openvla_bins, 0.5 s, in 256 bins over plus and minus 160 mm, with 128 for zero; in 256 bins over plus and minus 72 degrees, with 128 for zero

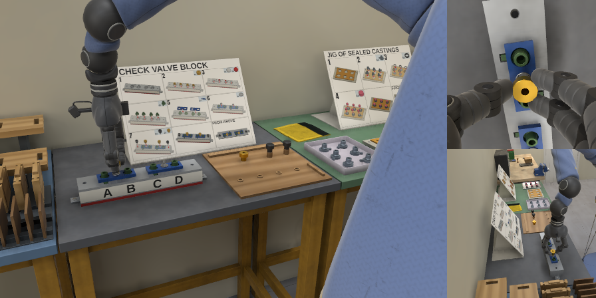R -273 31 1007, 1 90 43, -21 -42 88, 16, tips 0 -19 176, 15 19 178, -15 19 178. Camera 520, 0 -92 -39

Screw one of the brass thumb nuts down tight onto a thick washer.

125 128 128 127 211 166 1 128 133 126 128 125 126 128 125 127
